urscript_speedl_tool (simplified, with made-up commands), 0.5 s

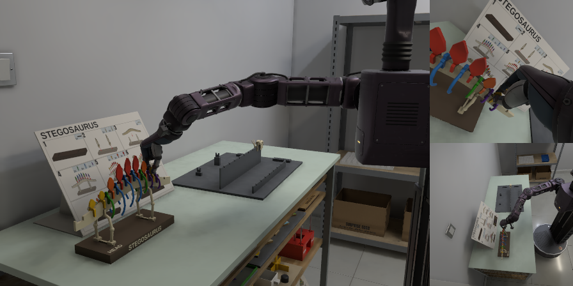R -174 318 1078, -6 100 0, -84 -5 55, 0, tips 13 30 104, 14 45 106, 5 37 53, -9 36 47, -18 35 43. Base. Camera 474, 0 22 98, 100 0 0

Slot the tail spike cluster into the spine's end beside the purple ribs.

speedl(in_tool([0.000, 0.000, 0.000, 0.00, 0.00, 0.00]), a=5)
rq_move(230)
set_thumb([-0.001, -0.008, 0.000])
set_index([-0.002, 0.016, -0.001])
set_middle([0.000, -0.001, 0.010])
set_ring([0.001, -0.004, 0.009])
set_little([0.001, -0.003, 0.013])
set_base([0.000, 0.000, 0.000])
